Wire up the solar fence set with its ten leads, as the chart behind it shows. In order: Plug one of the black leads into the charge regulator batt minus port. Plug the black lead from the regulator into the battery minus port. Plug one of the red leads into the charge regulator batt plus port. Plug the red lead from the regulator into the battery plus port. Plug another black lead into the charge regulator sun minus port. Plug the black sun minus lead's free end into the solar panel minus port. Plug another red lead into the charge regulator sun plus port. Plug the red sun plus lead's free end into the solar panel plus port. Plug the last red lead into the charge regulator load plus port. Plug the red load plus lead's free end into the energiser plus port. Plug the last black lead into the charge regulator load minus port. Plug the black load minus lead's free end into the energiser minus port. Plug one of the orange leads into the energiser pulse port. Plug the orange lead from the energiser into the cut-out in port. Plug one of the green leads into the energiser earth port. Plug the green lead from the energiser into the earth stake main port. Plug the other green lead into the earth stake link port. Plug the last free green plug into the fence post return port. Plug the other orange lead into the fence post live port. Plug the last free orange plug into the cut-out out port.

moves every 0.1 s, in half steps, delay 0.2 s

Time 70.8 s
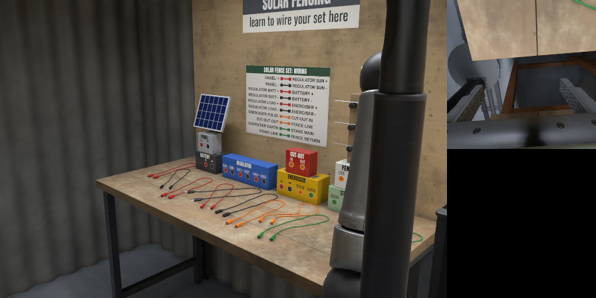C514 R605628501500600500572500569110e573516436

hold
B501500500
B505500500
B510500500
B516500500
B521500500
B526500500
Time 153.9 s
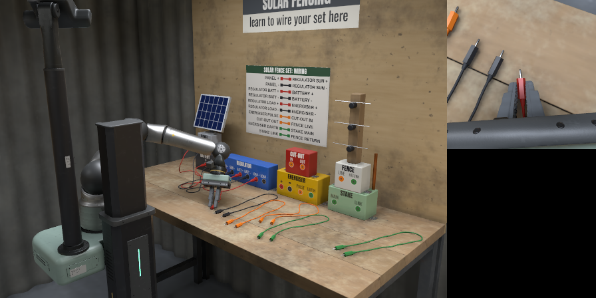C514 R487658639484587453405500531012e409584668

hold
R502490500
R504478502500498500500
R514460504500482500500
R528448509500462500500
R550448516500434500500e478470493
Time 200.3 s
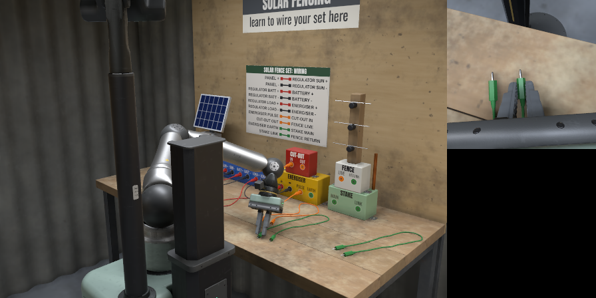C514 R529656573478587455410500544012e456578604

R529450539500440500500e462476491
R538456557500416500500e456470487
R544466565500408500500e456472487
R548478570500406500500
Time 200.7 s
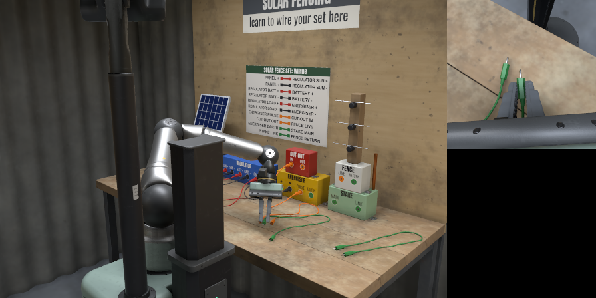C514 R534646580495587451401500510012e451573602

R550486572500404500500
R550490574502404500500
R550494572502406500500
R550498572502406500500
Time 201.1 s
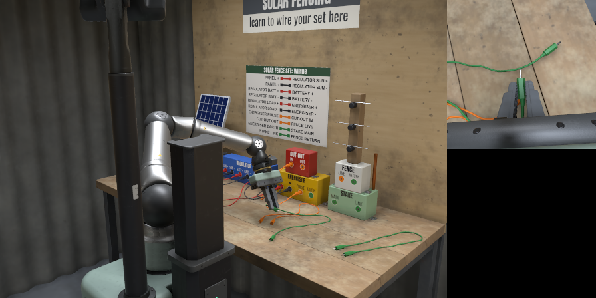C514 R545641596529587459419499441012e444566599

R550502570502404500500
R552506570502404500500
R552510570502404500500
R552514568502406500500
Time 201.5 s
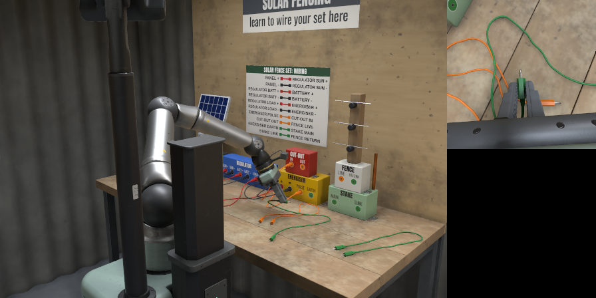C514 R556641612548587489479499402012e449553592

R550514562502414500500e634454434
R548514558502422502500
R546516552502438502500
R545518545502458500500
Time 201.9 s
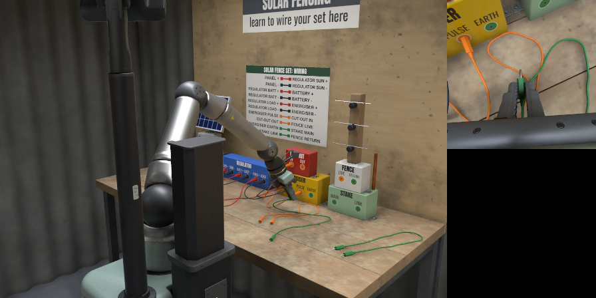C514 R567644626544587522546499411012e474540580

R533520537502476500500
R523518523
R512510508
R504504502
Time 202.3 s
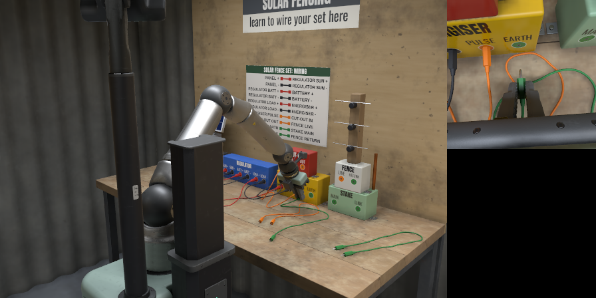C514 R576648636536587534569500427012e495544574

hold
hold
R502502502
R512502512
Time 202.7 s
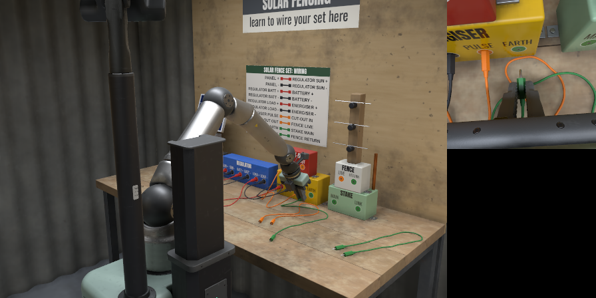C514 R576649636536587534569500427012e495544574

R523500523
R523500521
R518500515
R516500513
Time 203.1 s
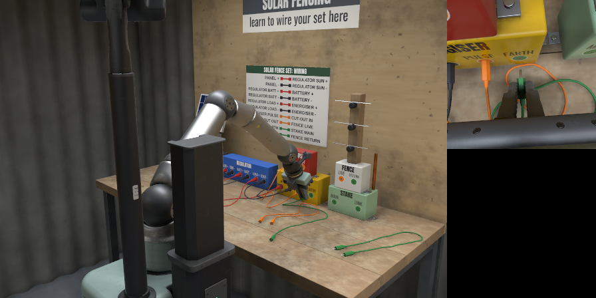C514 R580649640536587534568500427012e497547576

R515500517
R521500521
R525500523
R517500517
